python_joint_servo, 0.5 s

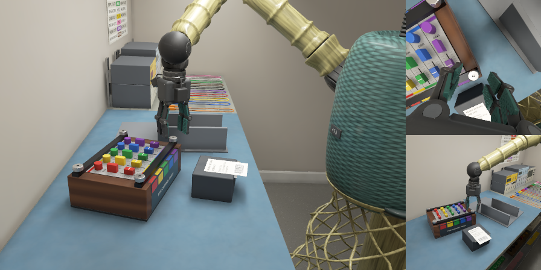R joints 131 24 50 108 -57 -63 125, 683 -35 146, 1 0 -100, -88 -47 -1, 55. Torso joints 573. Base. Camera 708 902 511, -11 -92 -38, -99 10 4
arm.servo_j([2.293, 0.426, 0.880, 1.886, -1.000, -1.107, 2.177])
arm.gripper.move(0.055)
torso.move(0.573)
base.move(0.000, 0.000, 0.000)

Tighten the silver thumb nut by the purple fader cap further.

arm.servo_j([2.431, 0.538, 0.915, 1.960, -0.929, -1.227, 2.149])
